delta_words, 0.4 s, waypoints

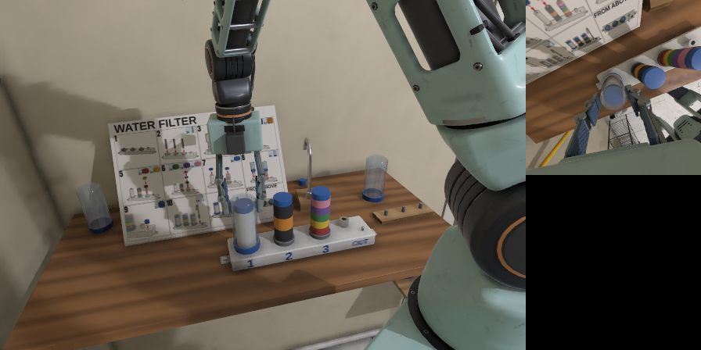R -60 360 567, 0 100 -1, 100 0 4, 55. Base. Camera 1367, -2 47 88, 100 5 0

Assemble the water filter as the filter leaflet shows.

R away 1 cw 47 close 10 B500500500
